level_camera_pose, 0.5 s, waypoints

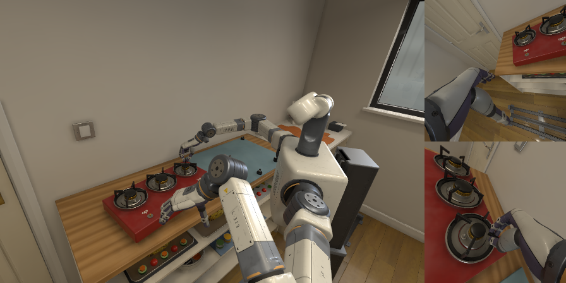R -118 629 1072, -12 99 -9, -99 -13 -11, 5, tips 16 37 124, 24 57 126, 6 56 125, -10 43 56, -22 42 51. L -45 463 450, 0 100 0, 98 0 -22, 96, tips 15 12 123, 21 -106 124, 4 -106 125, -13 -107 122, -28 -104 102. Base. Camera 754, 3 42 91, 100 -6 0
R471657518488599491401487489005t500500500i500500500m500500500r500500500l500500500 L489616362500600500598500478096t500500500i500500500m500500500r500500500l500500500 B500500500

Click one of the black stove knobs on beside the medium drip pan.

R489648525488599491403487481037t500484500i500516500m500517500r500498508l501498506 L489616363
